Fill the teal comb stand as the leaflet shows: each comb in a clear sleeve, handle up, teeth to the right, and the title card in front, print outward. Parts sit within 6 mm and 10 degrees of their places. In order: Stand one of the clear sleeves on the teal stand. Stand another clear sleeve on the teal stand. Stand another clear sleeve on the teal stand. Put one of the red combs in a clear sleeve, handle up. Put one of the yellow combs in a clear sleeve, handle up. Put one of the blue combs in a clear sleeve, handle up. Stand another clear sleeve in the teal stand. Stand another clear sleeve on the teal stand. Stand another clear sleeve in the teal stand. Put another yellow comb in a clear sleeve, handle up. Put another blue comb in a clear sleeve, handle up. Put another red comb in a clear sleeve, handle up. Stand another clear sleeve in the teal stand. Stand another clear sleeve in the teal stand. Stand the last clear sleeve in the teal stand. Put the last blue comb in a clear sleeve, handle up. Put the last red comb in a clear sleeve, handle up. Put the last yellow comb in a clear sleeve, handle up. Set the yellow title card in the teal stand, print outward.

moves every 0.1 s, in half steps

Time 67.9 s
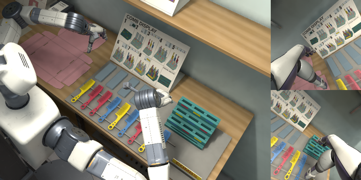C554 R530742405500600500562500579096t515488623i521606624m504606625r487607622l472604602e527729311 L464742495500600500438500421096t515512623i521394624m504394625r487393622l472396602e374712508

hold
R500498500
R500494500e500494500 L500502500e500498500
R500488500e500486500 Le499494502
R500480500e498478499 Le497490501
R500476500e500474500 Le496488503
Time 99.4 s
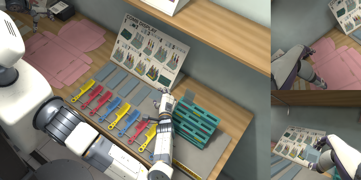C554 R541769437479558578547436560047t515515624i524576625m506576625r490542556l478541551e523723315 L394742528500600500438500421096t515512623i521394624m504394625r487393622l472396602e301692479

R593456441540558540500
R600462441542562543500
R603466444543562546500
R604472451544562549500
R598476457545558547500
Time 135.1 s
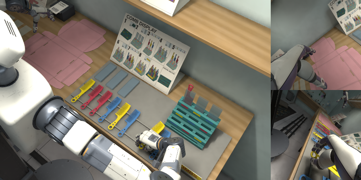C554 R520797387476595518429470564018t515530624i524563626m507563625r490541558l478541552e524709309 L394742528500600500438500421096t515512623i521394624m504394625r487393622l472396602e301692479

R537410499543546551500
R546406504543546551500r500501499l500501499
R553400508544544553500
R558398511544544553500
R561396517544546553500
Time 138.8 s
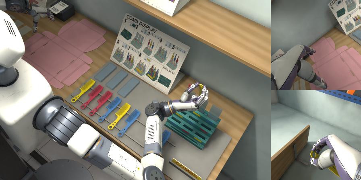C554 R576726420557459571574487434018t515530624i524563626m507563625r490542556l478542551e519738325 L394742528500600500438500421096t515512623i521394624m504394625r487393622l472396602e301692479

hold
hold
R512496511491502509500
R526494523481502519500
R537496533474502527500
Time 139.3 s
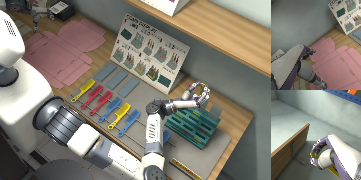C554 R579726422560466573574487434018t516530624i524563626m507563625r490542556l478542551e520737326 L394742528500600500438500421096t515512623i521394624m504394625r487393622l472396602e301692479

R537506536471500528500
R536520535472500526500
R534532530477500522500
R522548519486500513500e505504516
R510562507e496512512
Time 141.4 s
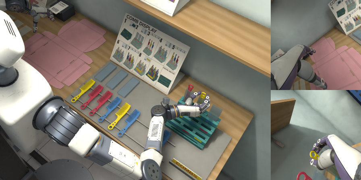C554 R588756430564494577576489436025t516526625i524567626m507566626r490543556l478542551e517745334 L394742528500600500438500421096t515512623i521394624m504394625r487393622l472396602e301692479

R495498493t499488499i500513499m500512499r500497503l501497503
R485492481t500492500i500509500r500498506l501497504e504488480
R477488472499498497500t500497500i500503500m500504500r500499504l501499505e505480466
R478488470493492492500l500500504
R485490474488482484500r500500502l500499503
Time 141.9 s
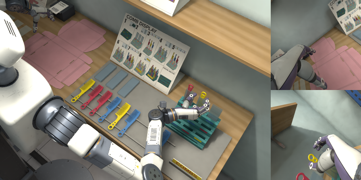C554 R584754425561494579578484439045t515517624i524577625m507577625r490540562l478539557e518741328 L394742528500600500438500421096t515512623i521394624m504394625r487393622l472396602e301692479

R482492470480468473500l500500502
R475492462472456464500r500500502
R463498450464446458500r500500502l501500502
R456504442461440454500r500500502
R447516437460438451500r500500502
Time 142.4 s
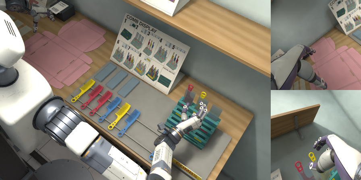C554 R574754414524504597583447482045t515517624i524577625m507577625r490540565l479539560e521723312 L394742528500600500438500421096t515512623i521394624m504394625r487393622l472396602e301692479

R443524437459436450500
R438532437459436450500
R438538439459438450500
R434546437460436451500
R433550439459436450500
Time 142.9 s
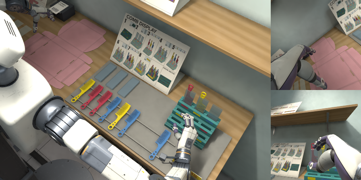C554 R557764399481537591548422541045t515517624i524577625m507577625r490540566l479539560e522707306 L394742528500600500438500421096t515512623i521394624m504394625r487393622l472396602e301692479

R433556443459436450500
R433560448459436450500
R437564452460436451500
R440566456459436450500
R443568462459436450500
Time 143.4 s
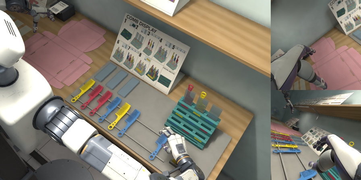C554 R541781385466576556485437576045t515517624i524577625m507577625r490540566l479539560e523703306 L394742528500600500438500421096t515512623i521394624m504394625r487393622l472396602e301692479

R448568470459436450500
R453572477459436450500
R463570484460438451500
R473564492465444456500
R482552499468452462500
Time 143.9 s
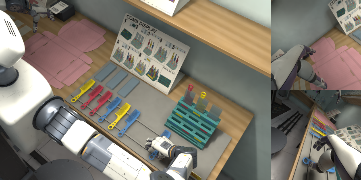C554 R532798379483598513430479568045t515517624i524577625m507577625r490540566l479539560e524705308 L394742528500600500438500421096t515512623i521394624m504394625r487393622l472396602e301692479

R490542501473462470500
R495530504481470476500
R498520504486480483500
R501512503492488489500
R502506501496494495500
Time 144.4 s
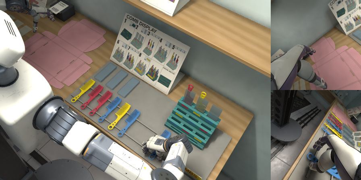C554 R532804379498600498416500554045t515517624i524577625m507577625r490540566l479539560e525710312 L394742528500600500438500421096t515512623i521394624m504394625r487393622l472396602e301692479

hold
hold
R498514499t500505500i500496500m499495500
R497526496
R497528496t500505500i500496500m500495500
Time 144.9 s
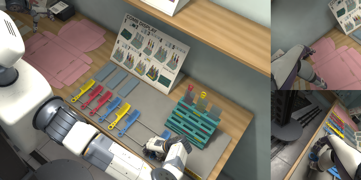C554 R532807379498600497416500554037t515521624i524573625m506572625r490540566l479539560e525711312 L394742528500600500438500421096t515512623i521394624m504394625r487393622l472396602e301692479

R498520499t500504500i500496500m500495500
R500510500t500504500i500496500m500495500
R500504500t500504500i500496500m500495500
Rt500504500i500496500m500495500
Rt500504500i500496500m500495500
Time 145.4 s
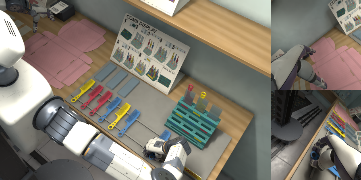C554 R531809379498600497416500554024t515526624i524567625m506565625r490540566l479539560e525713313 L394742528500600500438500421096t515512623i521394624m504394625r487393622l472396602e301692479

Rt500504500i500496500m500495500
Rt500505500i500496500m500495500
Rt500499500i500496500m500501500
Ri500496500m500501499
Rt500507499i499499500m500496499l500500499
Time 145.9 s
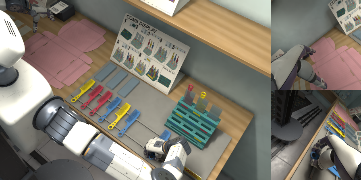C554 R531809379498600497416500554022t515526625i524562625m506563625r490540566l479539560e525713313 L394742528500600500438500421096t515512623i521394624m504394625r487393622l472396602e301692479

Rt501514497i499498499m500493498r500500498l500500498
Rt501513497m500494499r500500497l501500497
Rt501512497i499496499m500494498
R500490500i499495498m499493497r500500497l501500497
R498482499t500512497r500500497
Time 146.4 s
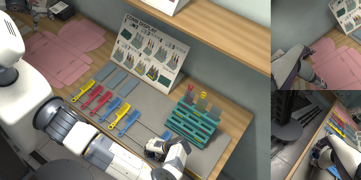C554 R531808379498600497416500554019t516529625i524563625m506562626r491540562l480539556e525713313 L394742528500600500438500421096t515512623i521394624m504394625r487393622l472396602e301692479

R498476499507508508500l500500497
R496474500515516519500t500513496m500493497r499500497
R499464502525528529500l500500498
R504452502532538538500m500492497r500501497l500501498
R512434504542546545500t501515496i499494499r500501498
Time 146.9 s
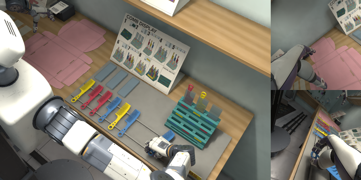C554 R530799380478596517431472567018t515529624i524563625m506562625r490540558l479539552e524708309 L394742528500600500438500421096t515512623i521394624m504394625r487393622l472396602e301692479

R519422506546550550500t501516495m500491496l500501499
R529410509549552552500i499493498r500501499l500501499
R539402512551552553500
R547398514551552553500t500516495r500501499l500501499
R552396517553550554500
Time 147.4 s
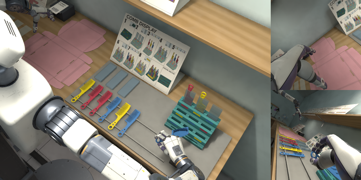C554 R538774384461564566485425564018t515530624i524563625m506562625r490542556l478541551e522704305 L394742528500600500438500421096t515512623i521394624m504394625r487393622l472396602e301692479

R559392521553550554500
R565390524553550554500i499494498r499501499l500501500
R570388526555548555500
R574388531556548555500
R578394533555546555500
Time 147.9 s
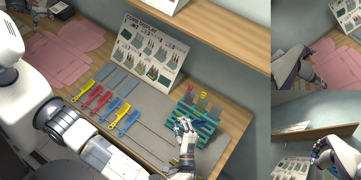C554 R556745392478512597541411520018t515530624i524563625m506562625r490543556l478542551e522703305 L394742528500600500438500421096t515512623i521394624m504394625r487393622l472396602e301692479

R581400535555546557500
R582410538555546557500e505518512
R582418542555544557500
R579432543553544558500
R575448543551542557500
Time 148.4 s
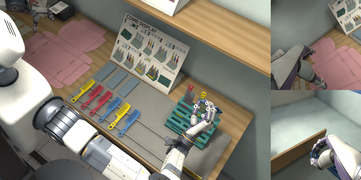C554 R578724401521467592574444463018t515530624i524563625m506562625r490543556l478542551e523708307 L394742528500600500438500421096t515512623i521394624m504394625r487393622l472396602e301692479

R566466542547538555500
R552482537541532547500
R538496530531526539500
R526504523525520529500
R516504516516514520500
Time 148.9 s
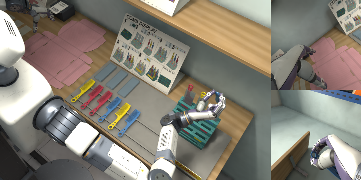C554 R590721407553455572574485435018t515530624i524563625m506562625r490543556l478542551e523723317 L394742528500600500438500421096t515512623i521394624m504394625r487393622l472396602e301692479

R510504510511508513500
hold
R502502501501502503500
hold
hold
Rm499490496
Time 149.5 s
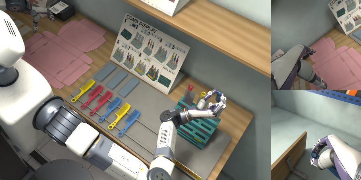C554 R591721408558456569573490432018t515530624i524563625m506562625r490543556l478542551e523726319 L394742528500600500438500421096t515512623i521394624m504394625r487393622l472396602e301692479

R498502499
R497506494
R495510488e502490492
R493510487
R494510490
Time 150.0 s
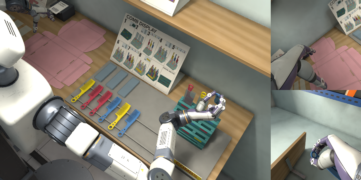C554 R590722406557456569573490432018t515530624i524563625m506562625r490543556l478542551e523725318 L394742528500600500438500421096t515512623i521394624m504394625r487393622l472396602e301692479

R497514494
R497514496
R498514499
R500512500
R503510504496500503500
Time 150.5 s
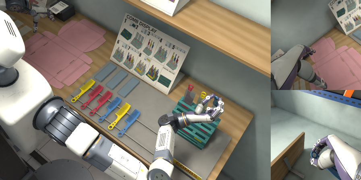C554 R590726405557456569573490433018t515530624i524563625m506562625r490543556l478542551e523726318 L394742528500600500438500421096t515512623i521394624m504394625r487393622l472396602e301692479

R503508504
hold
Rt499515496
hold
hold
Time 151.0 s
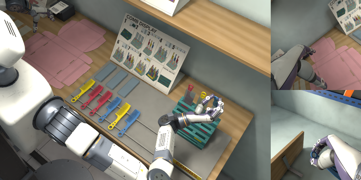C554 R590727406558458570573489433018t515529624i524562625m506562625r490543556l478542551e523726318 L394742528500600500438500421096t515512623i521394624m504394625r487393622l472396602e301692479

R511496513489500508500
R523492524476500514500
R529492531469502520500
R530496532470502522500
R529506534471500521500
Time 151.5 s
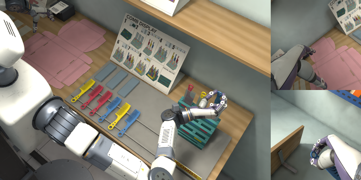C554 R595725411562476575574486434018t515529625i524563625m506562625r490543556l478542551e524723318 L394742528500600500438500421096t515512623i521394624m504394625r487393622l472396602e301692479

R531514535472498521500
R530526532473498520500
R529530531477500517500
R516542520485500510500t501513496i499495499m500492496
R505558507t501511497i500496499m500493497r500501500
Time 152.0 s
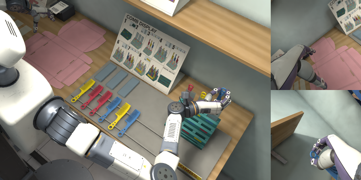C554 R601732419563500577577485438018t514529624i524563625m506561625r490543556l478542551e526724322 L394742528500600500438500421096t515512623i521394624m504394625r487393622l472396602e301692479

R500572500e495526518
R502580501m500494497
R504578502i499496499
R502572501
R500556500
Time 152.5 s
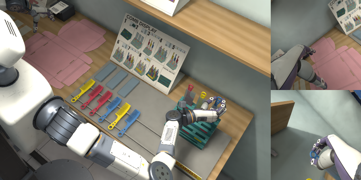C554 R602750419563501578577484438018t514529624i524563625m506561624r490543556l478542551e524731326 L394742528500600500438500421096t515512623i521394624m504394625r487393622l472396602e301692479

R499538502
R500522500
hold
R500502500
hold
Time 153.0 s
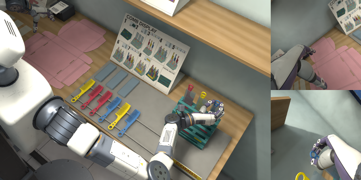C554 R602756419563500578577484438018t514529624i524564625m506561624r490543556l478542551e523734328 L394742528500600500438500421096t515512623i521394624m504394625r487393622l472396602e301692479

hold
R500500500t500506499i500498500m500497499
R500502500t501500500i500499500m500499500
Rt500498500i500502500m500502500
R498500499t500496500i500504500m500504500
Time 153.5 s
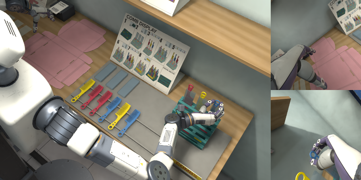C554 R602756419563500578577484438021t515527625i524564625m506562625r490543556l478542551e523734328 L394742528500600500438500421096t515512623i521394624m504394625r487393622l472396602e301692479

R497498496t500491500i500511500m500512500r500499502l500499501
R493496492t500480499i500522500m500523500r501496504l501498505
R485494481t500481500m500522501r500499505l500499503
R479490471498500499500m500514500r500499503l501499505
R479488471494490494500i499504500r500501504l501499504
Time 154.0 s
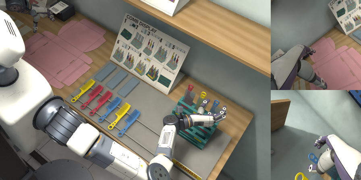C554 R599755416563501578577484438066t514506625i524587625m506587626r490541561l478540555e522732324 L394742528500600500438500421096t515512623i521394624m504394625r487393622l472396602e301692479

R483486477488480489500
R480486482478466481500t501500500r500500503l500499502
R470486484471456473500
R456488490465446468500r500500502l500500501
R441490500463438464500r500500502
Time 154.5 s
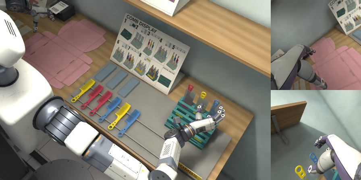C554 R592751412539508592586461467069t515505625i524588626m506588625r490541565l478539559e523719313 L394742528500600500438500421096t515512623i521394624m504394625r487393622l472396602e301692479

R429498514459434462500r500499501
R419506527459434462500
R410516540461434463500
R402522551464434462500
R392528565465434460500
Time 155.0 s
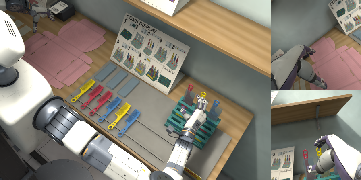C554 R570754419493535594569434529069t515505625i523588626m506588625r490540566l479539559e524710310 L394742528500600500438500421096t515512623i521394624m504394625r487393622l472396602e301692479

R388532573465436460500
R384538580466438461500
R387542582470440463500e523518554
R390546586472444464500e528518570
R391548589473446462500
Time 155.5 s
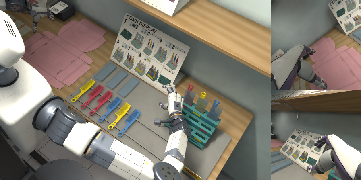C554 R541765437467564569521434572069t515505625i523588626m506588625r490540566l479539559e528714320 L394742528500600500438500421096t515512623i521394624m504394625r487393622l472396602e301692479

R391552591473446462500
R391556593473446462500
R395560593473448462500
R399566591474450461500
R406572590471450457500
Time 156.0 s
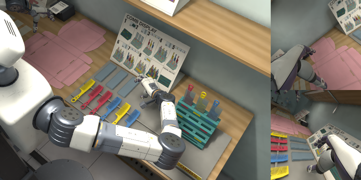C554 R515781458468587537468453582069t515505625i523588626m506588625r490540566l479539559e535715349 L394742528500600500438500421096t515512623i521394624m504394625r487393622l472396602e301692480

R411578588470448454500
R429574577472450455500
R449568561474456461500
R470554543477466467500
R483542527482474474500
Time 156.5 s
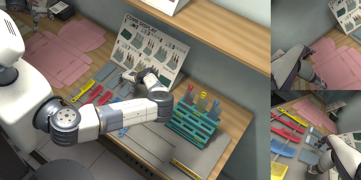C554 R500799474492599506427490568069t515505625i523588626m506588625r490540566l479539559e529710388 L394742528500600500438500421096t515512623i521394624m504394625r487393622l472396602e301692480

R492528514489484483500
R495516509494490490500
R500508504
hold
hold
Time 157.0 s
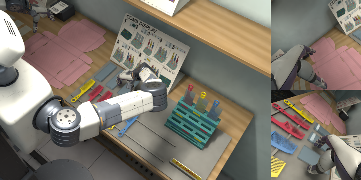C554 R500803476500600500422500562069t515505625i523588626m506588625r490540566l479539559e525709396 L394742528500600500438500421096t515512623i521394624m504394625r487393622l472396602e301692479

hold
R498510499t500503500i500496500m500495500
R497522496498498499500
R497528496t500503500i500496500m500495500
R498524499t500503500i500496500m500495500
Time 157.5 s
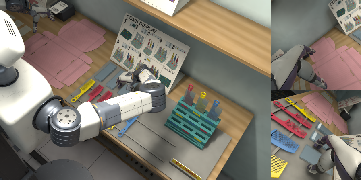C554 R500807475500600500421500561061t515508625i523584626m506583625r490540566l479539559e524712397 L394742528500600500438500421096t515512623i521394624m504394625r487393622l472396602e301692479

R500514500t500503500i500496500m500495500
R500506500t500503500i500495500m500495500
Rt500504500i500495500m500495500
Ri500495500m500495500
Rt500504500i500495500m500495500
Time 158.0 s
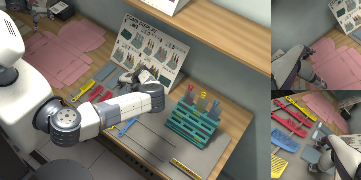C554 R499808475500600500421500561050t515512625i523577626m506576625r490540566l479539559e524713397 L394742528500600500438500421096t515512623i521394624m504394625r487393622l472396602e301692479

R500500500t500499500i500494500m501500500
Rt500501500i500499500m500499500
R500498500t500507499i500498499m500497499r500500499l500500499
R500490500t500513499i500496499m500495499r500500497l501500497
R501480498502502501500t501514498i499494499m500494498
R501474494507510508500r500500497l501501497
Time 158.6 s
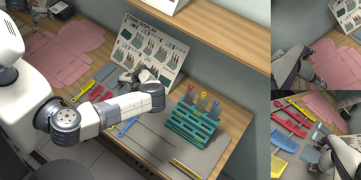C554 R500806475500600500421500562047t515513624i524575625m506575625r490540563l479539557e525712396 L394742528500600500438500421096t515512623i521394624m504394625r487393622l472396602e301692479

R503470486511518517500t501514498i499492499m500492498r500500497l501500498
R508462473517530532500r500500497l500500498
R518452462523540542500r500500497l500500498
R533442447529550552500
R547436434531554556500r500501497l500501498
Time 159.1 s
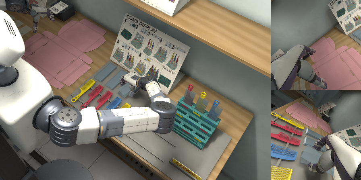C554 R501796469476595519444471578047t516513624i523574625m506574625r490540559l479540554e533716373 L394742528500600500438500421096t515512623i521394624m504394625r487393622l472396602e301692479

R561434424532558558500
R572436421532560558500
R580440418531560560500r499501499l500501499
R588444418531562560500
R592448418529562559500
